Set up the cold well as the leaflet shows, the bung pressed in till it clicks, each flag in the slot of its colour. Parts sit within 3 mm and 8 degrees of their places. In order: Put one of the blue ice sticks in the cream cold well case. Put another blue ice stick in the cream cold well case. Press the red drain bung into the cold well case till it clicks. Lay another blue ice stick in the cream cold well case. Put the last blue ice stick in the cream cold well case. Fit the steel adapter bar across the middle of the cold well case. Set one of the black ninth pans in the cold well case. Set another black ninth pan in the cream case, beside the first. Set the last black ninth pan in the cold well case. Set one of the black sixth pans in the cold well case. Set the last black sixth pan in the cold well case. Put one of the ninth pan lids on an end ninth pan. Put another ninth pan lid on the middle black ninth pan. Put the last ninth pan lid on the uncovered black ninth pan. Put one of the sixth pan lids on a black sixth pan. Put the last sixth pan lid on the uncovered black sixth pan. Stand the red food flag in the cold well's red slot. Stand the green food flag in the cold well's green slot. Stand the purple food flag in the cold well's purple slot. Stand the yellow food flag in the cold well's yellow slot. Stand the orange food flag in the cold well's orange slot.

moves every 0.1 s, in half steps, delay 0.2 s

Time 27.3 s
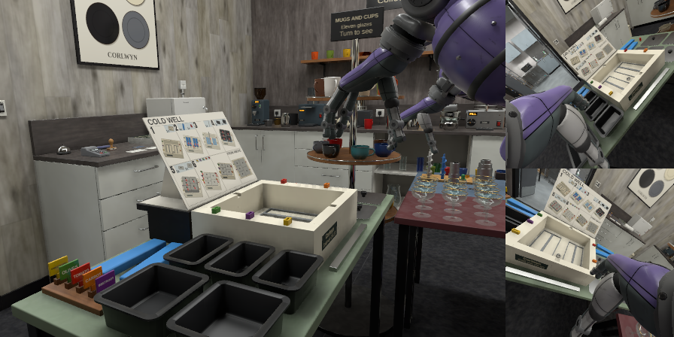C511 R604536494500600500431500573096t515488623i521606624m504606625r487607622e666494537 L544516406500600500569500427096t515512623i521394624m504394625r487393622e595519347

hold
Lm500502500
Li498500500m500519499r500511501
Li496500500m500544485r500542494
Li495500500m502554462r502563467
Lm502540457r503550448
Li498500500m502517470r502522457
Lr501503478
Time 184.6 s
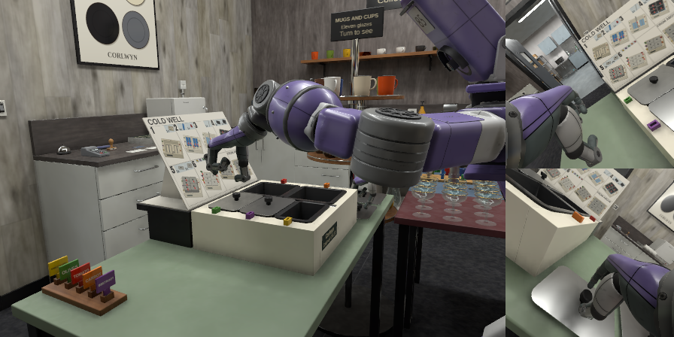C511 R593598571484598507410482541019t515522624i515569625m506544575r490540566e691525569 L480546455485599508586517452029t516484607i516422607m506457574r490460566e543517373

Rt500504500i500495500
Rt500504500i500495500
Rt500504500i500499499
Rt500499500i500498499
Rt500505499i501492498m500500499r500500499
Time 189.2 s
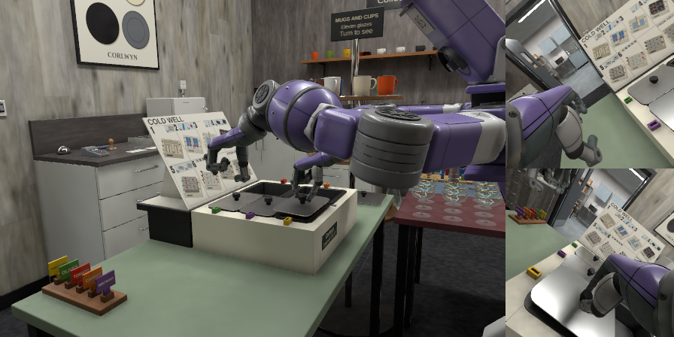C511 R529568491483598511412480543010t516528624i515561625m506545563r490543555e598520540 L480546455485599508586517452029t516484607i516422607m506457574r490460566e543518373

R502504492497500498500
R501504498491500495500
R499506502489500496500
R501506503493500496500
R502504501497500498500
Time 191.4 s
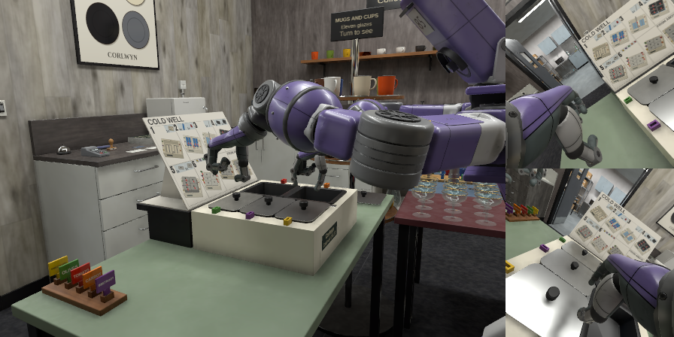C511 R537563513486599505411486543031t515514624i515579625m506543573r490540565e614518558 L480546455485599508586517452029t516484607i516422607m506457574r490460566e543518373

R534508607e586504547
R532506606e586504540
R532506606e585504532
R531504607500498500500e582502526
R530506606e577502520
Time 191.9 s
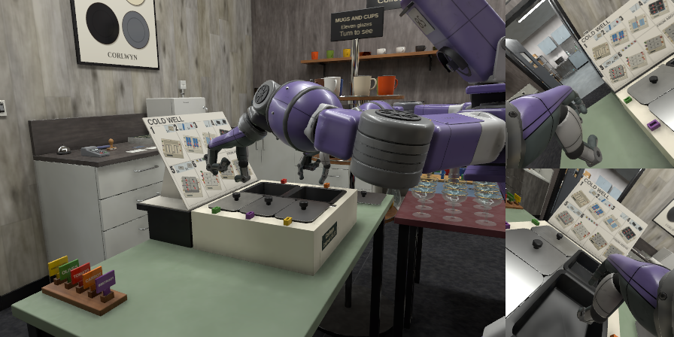C511 R544564539486599505411485543031t515514624i515579625m506543574r490540566e638518570 L480546455485599508586517452029t516484607i516422607m506457574r490460566e543517373

R531510607e571504514
R531510607502500501500e568504510
R532520603e557506506
R530526602e549508504
R531530605e541508501
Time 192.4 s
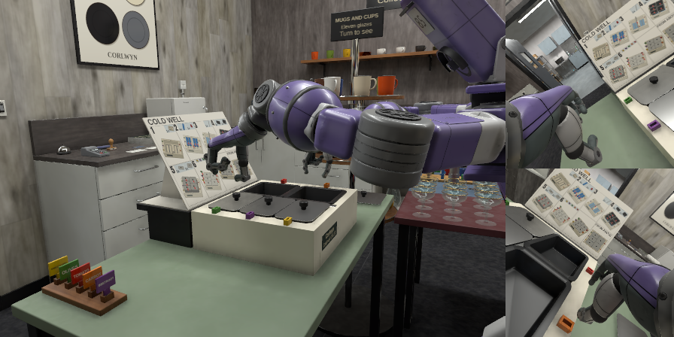C511 R552567567486599506411484542031t515514624i515579625m506543574r490540566e656519574 L480546455485599508586517452029t516484607i516422607m506457574r490460566e543518373

R529534599e535510500
R530536602502500501500e523510500
R530536602e514510499
R529534599e507510500
R531536600502500501500e501512498
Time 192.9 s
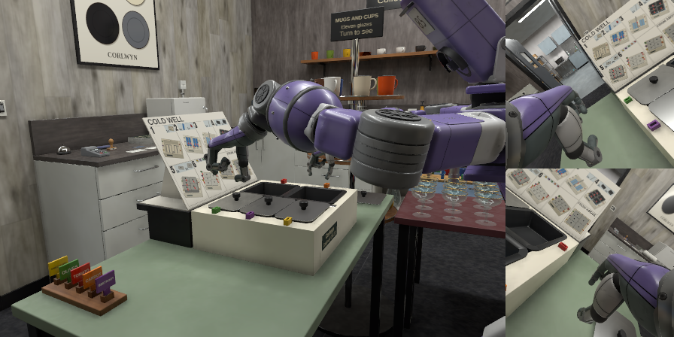C511 R561576598485599506410484542031t515514624i515579625m506543574r490540566e663522574 L480546455485599508586517452029t516484607i516422607m506457574r490460566e543518373

R531536600
R530534602
R527536595502498501500
R527530591
R521524571
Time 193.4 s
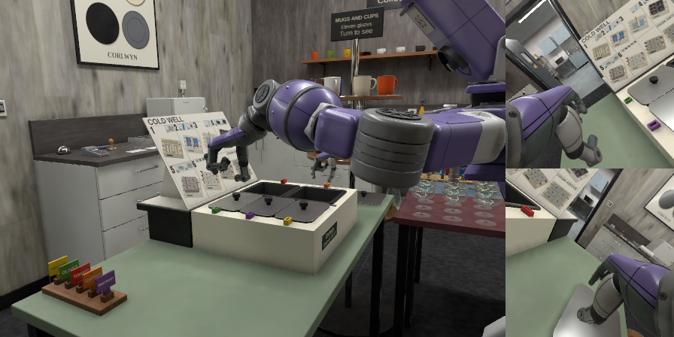C511 R568585622485599506410484541031t515514624i515579625m506543574r490540566e659527574 L480546455485599508586517452029t516484607i516422607m506457574r490460566e543518373

R513516548
R506508525
hold
hold
hold
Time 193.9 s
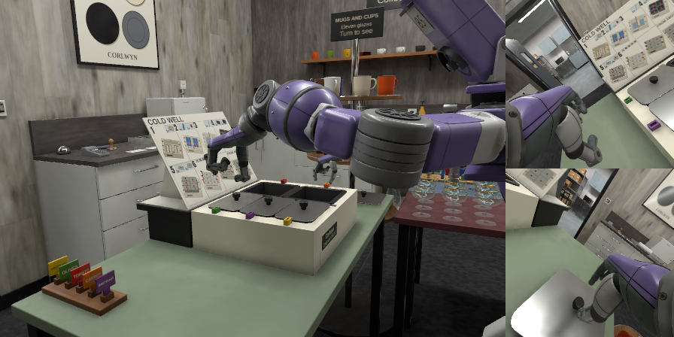C511 R572589636484599507410483541031t515514624i515579625m506543574r490540566e652532572 L480546455485599508586517452029t516484607i516422607m506457574r490460566e543518373

R500514500t500505500i500495500
R500528500
R498536499t500505500i500495500
R498534499t500504500i500495500
R498526499t500504500i500495500
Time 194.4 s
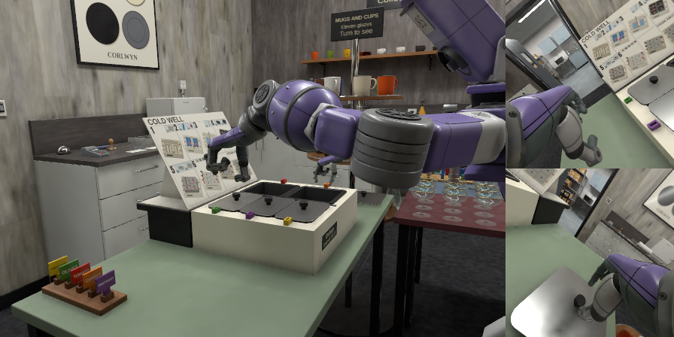C511 R572593636484599507410483541025t515518624i515575626m506543574r490540566e650535572 L480546455485599508586517452029t516484607i516422607m506457574r490460566e543518373

R500518500t500504500i500495500
R499508502t500504500i500495500
Rt500504500i500495500
Rt500504500i500494500
Rt500504500i500494500
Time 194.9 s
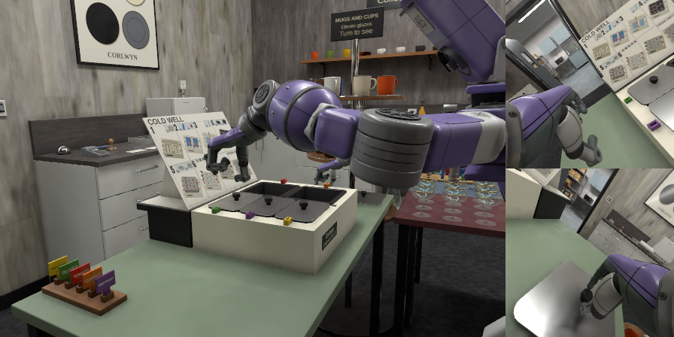C511 R572598636484599507410483541016t515524624i516567626m506543574r490540566e648537571 L480546455485599508586517452029t516484607i516422607m506457574r490460566e543518373

Rt500504500i500498500
Rt500504500i500500499
Rt500504499i501493498
Rt501508498i502487497m500500497r500500498
Rt501513496i502482495r500500497
Rt501514496i502484495m500500497r500500497
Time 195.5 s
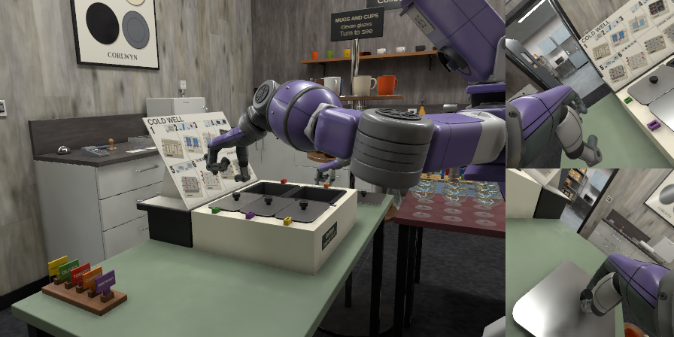C511 R572598636484599507410483541009t515528624i516563626m506543574r490540565e648537571 L480546455485599508586517452029t516484607i516422607m506457574r490460566e543518373

R500494500t501515496m500500497r500500497
R500484500m500500497r500500497
R496466495m500500497r500500497
R490450485e525464513
R479438469m500500497r500501497
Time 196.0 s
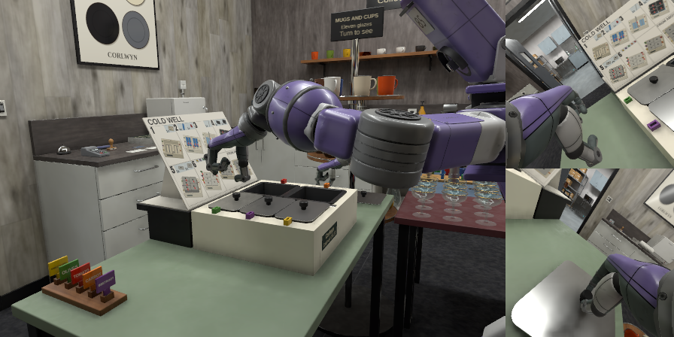C511 R571595636484599507410483541009t515528624i515561626m507544568r490540560e650536571 L480546455485599508586517452029t516484607i516422607m506457574r490460566e543518373

R464434448
R452436432m500500497
R445440425m500500497r500501499
R445442425
R444444422e488464500
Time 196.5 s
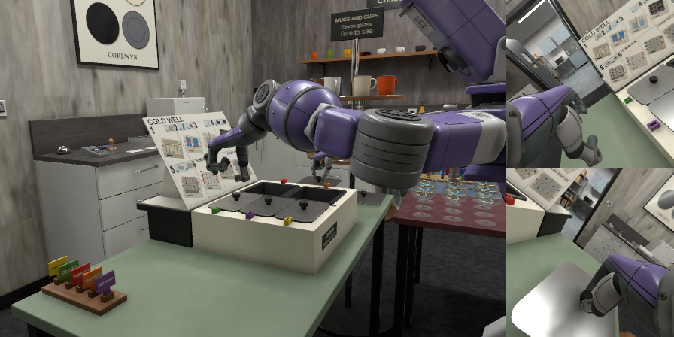C511 R562579622484598507410483541009t515528624i515561626m507544564r490541557e655524574 L480546455485599508586517452029t516484607i516422607m506457574r490460566e543518373

R444444422m500501499r500501499e479464499
R444448422e472468497
R443456420
R440466417
R439478415
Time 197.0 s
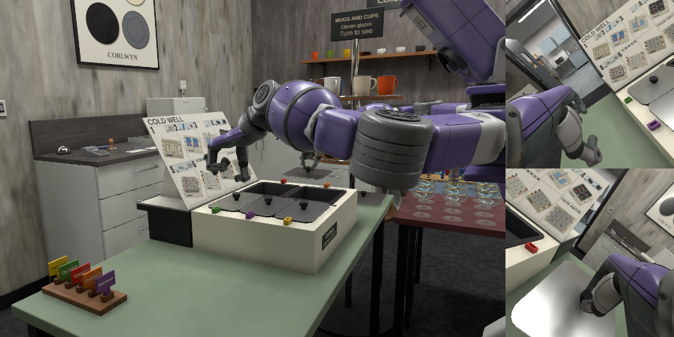C511 R547566600484599507410483541009t515528624i515561626m507545563r490543556e649516573 L480546455485599508586517452029t516484607i516422607m506457574r490460566e543518373

R437486414
R437490414e445488483
R437494411e438490479
R437494411e434492474
R437496414e434494470
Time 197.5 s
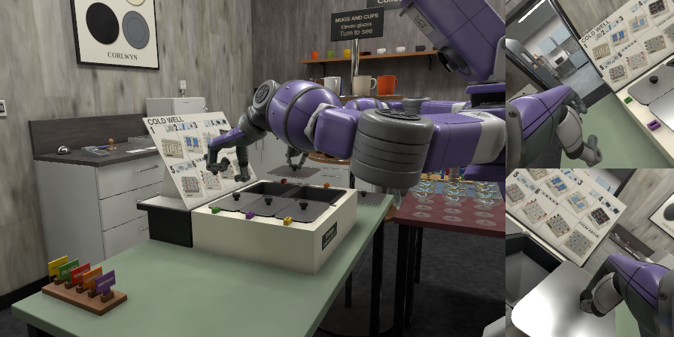C511 R530562577484599507410483541009t515528624i515561626m507545563r490543556e634514569 L480546455485599508586517452029t516484607i516422607m506457574r490460566e543518373

R437496414e430496465
R442498418e434498463
R450498428e444498464
R463500450
R480504472
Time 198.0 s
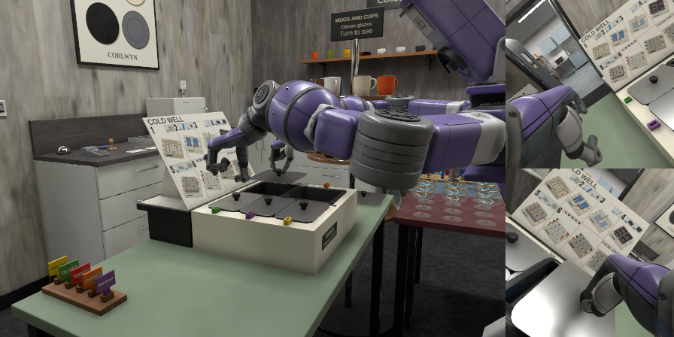C511 R515562557485599507410483541009t515528624i515561626m507545563r490543556e617513560 L480546455485599508586517452029t516484607i516422607m506457574r490460566e543518373

R492502486
R498498496501500503500
hold
R502498501500500500500
R500502500
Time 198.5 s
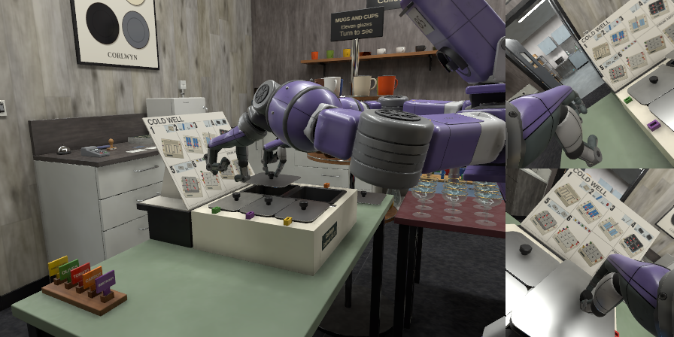C511 R511562551484598507410482541009t515528624i515561626m507545563r490543556e614513558 L480546455485599508586517452029t516484607i516422607m506457574r490460566e543518373

R497510501499502502500
R494518499496502502500
R493520500495502504500
R496520500
R497518501
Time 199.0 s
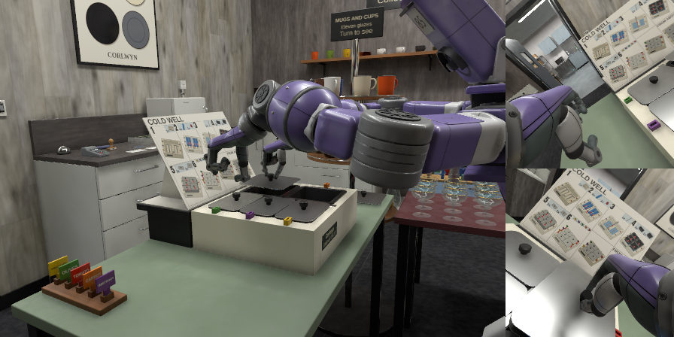C511 R510565551483598505411482542009t515528624i515561626m507545563r490543556e613516557 L480546455485599508586517452029t516484607i516422607m506457574r490460566e543518373

R502514501
R508508502
R509504501501502498500
R504504500501502494500
R498504499502500492500
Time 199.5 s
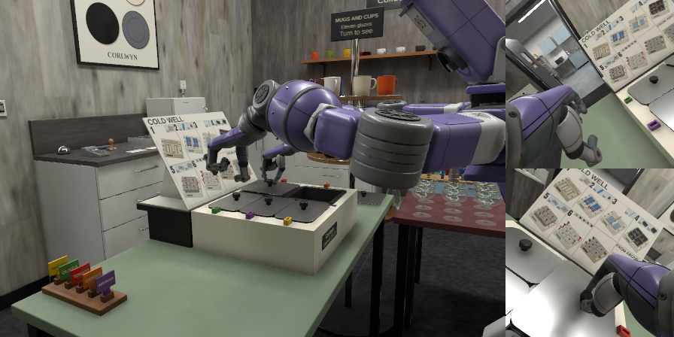C511 R511569551482598505411482543009t515528624i515561626m507545563r490543556e614518558 L480546455485599508586517452029t516484607i516422607m506457574r490460566e543518373

R496504500
R497504501502500497500
hold
hold
R500496500t501513497i502489497
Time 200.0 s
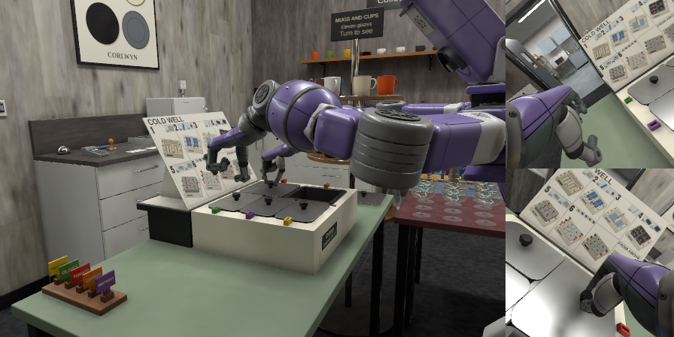C511 R511570551487599507411485543009t515528624i515561626m507545563r490543556e612518556 L480546455485599508586517452029t516484607i516422607m506457574r490460566e543518373

Rt501505499i501496499
Rt500499500i500501500
R500494500t500499500
R500478500t500498500i500501500e500484500
R501464498t500498500i500502500e500478500
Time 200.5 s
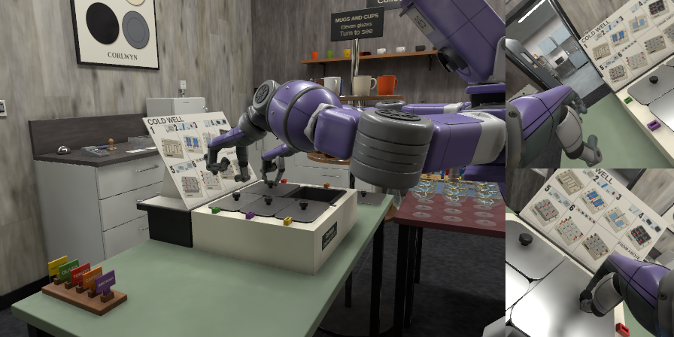C511 R511569552487599507411485543012t515526625i515563626m507545563r490543556e612517556 L480546455485599508586517452029t516484607i516422607m506457574r490460566e543518373

R503458499t500495500i499506500m500500501r500500501e502478501
R507466504t500491500i499511500m500499505r500499505e509482505
R520486514t500488500i500514500m500497506r500497506e521490515
R537504524t500493500m500499507r500498507e537500527
R561514539m499500506r500499505e560502540
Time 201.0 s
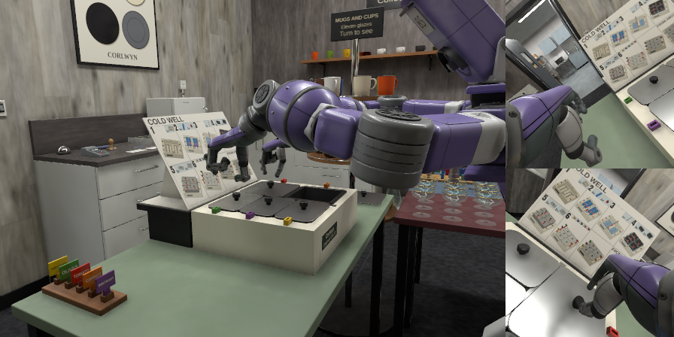C511 R512561553487599507411485543026t515517625i515574626m507543567r490541560e614512558 L480546455485599508586517452029t516484607i516422607m506457574r490460566e543518373

R578520549m499501505r500500504e579504547
R587520554e591508547
R590520556500498500500e594510542
R587520557e593512535
R589518558e593510528
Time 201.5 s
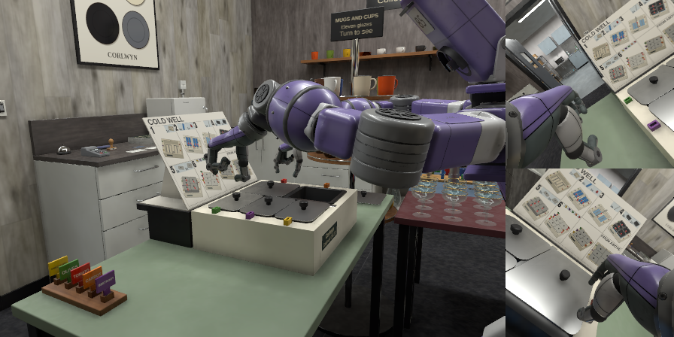C511 R532566565486599507411484542032t515514625i515579626m506543574r490540566e634514569 L480546455485599508586517452029t516484607i516422607m506457574r490460566e543518373

R588520555498500499500e591508519
R590522556e594510514
R587526557e591510508
R587530557500500500500e590510502
R587526557e588506497
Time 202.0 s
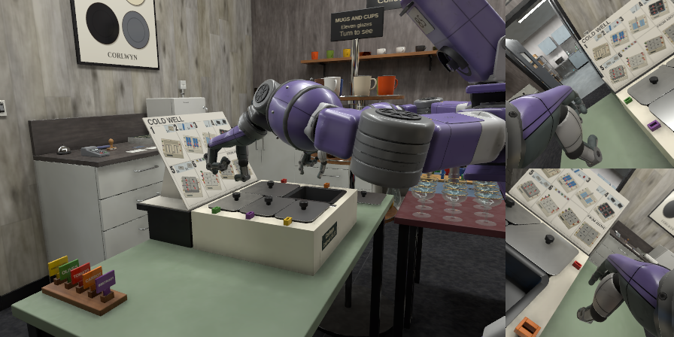C511 R556572581486599507411484542032t515514625i515579626m506543574r490540566e659517574 L480546455485599508586517452029t516484607i516422607m506457574r490460566e543518373

R588530555500498500500
R588528555
R588530555
R588530555
R587528557
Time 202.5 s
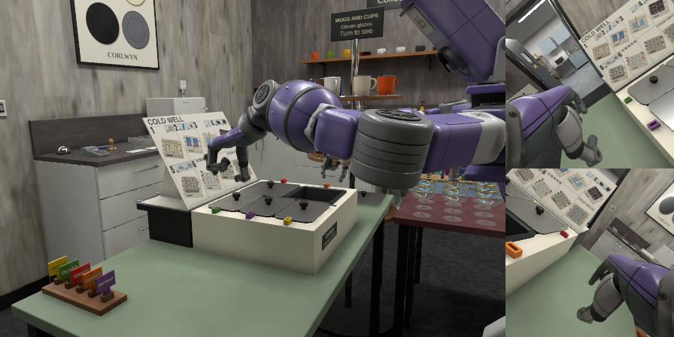C511 R579579596485599507410484541032t515514625i515579626m506543574r490540566e681520572 L480546455485599508586517452029t516484607i516422607m506457574r490460566e543518373

R586528556499500502500
R585528553
R583526552
R576524548
R559520538
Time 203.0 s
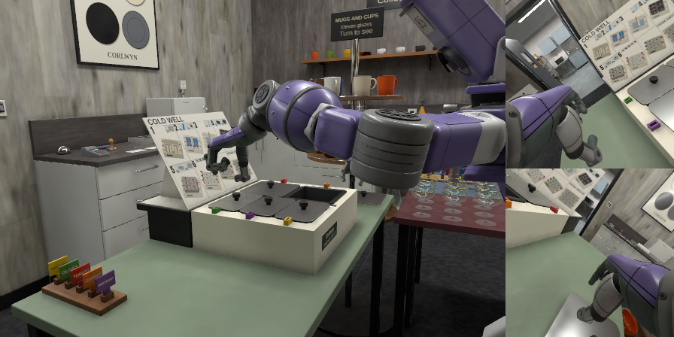C511 R602586610484599507411483541032t515514625i515579626m506543574r490540566e695521567 L480546455485599508586517452029t516484607i516422607m506457574r490460566e543518373

R537512524
R520506514
hold
hold
hold
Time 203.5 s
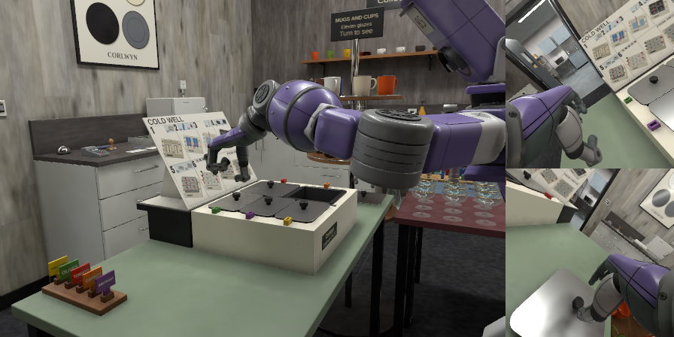C511 R612590616484599507411483541032t515514625i515579626m506543574r490540566e699521565 L480546455485599508586517452029t516484607i516422607m506457574r490460566e543518373

R498514499t500506500i500495500
R498528499
R498534499t500506500i500494500
R498534499t500505500i500493500
R498526499t500505500i500493500
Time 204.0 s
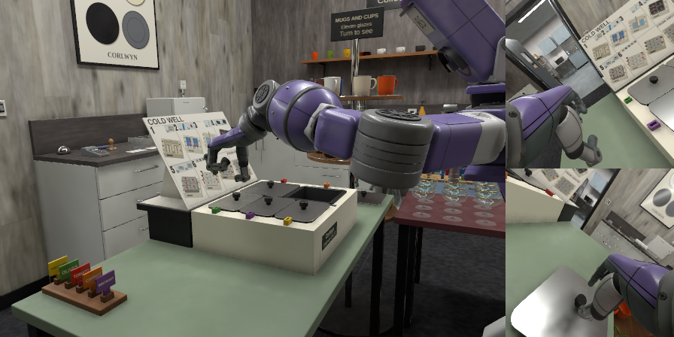C511 R611594616484599507410483541024t515520625i515574626m506543574r490540566e697522566 L480546455485599508586517452029t516484607i516422607m506457574r490460566e543518373

R498518499t500505500i500493500
R499508502t500505499i500493499
Rt500505499i500493499
Rt500505500i500494500
Ri499500500
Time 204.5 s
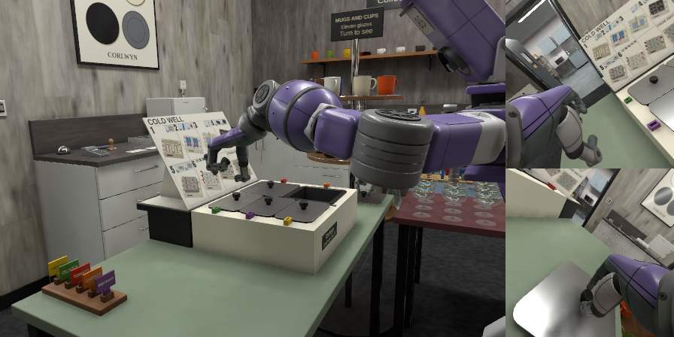C511 R611598616484599507410483541011t515528624i516564626m506543574r490540566e695523567 L480546455485599508586517452029t516484607i516422607m506457574r490460566e543518373

Rt500502499i500496498
Rt500507498i501491497m500500498r500500498
R500498500t501512496i503485495m500500497r500500497
R500488500t501513496i502487496m500500497r500500497
R499474497t501514496i502487496m500500497r500500497
R491456488m500500497r500500497
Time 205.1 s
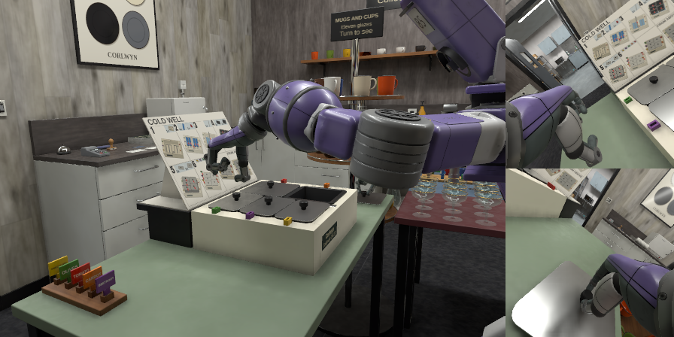C511 R611598616485599507410483541009t515529624i516562625m506544571r490540563e696523567 L480546455485599508586517452029t516484607i516422607m506457574r490460566e543518373

R480442474m500500497r500500497
R464436455m500500497r500500497
R451438438
R442442426m500500497r500501497
R441446423
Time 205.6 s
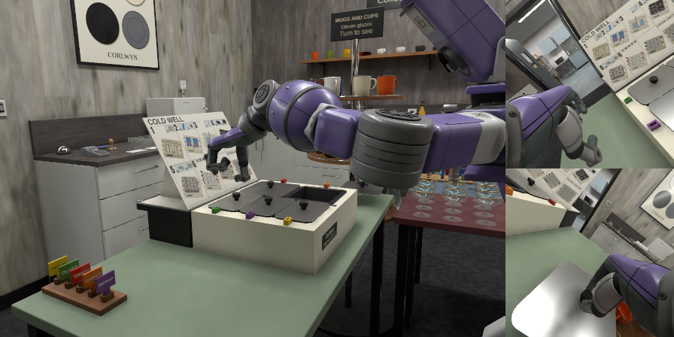C511 R604584607485599507410483541009t515528624i516561625m506544567r490540559e699520565 L480546455485599508586517452029t516484607i516422607m506457574r490460566e543518373

R441448423m500500497
R439446422m500501498r500501499e469490517
R439448422e461486519
R438452421e452484522
R437462418e443486522
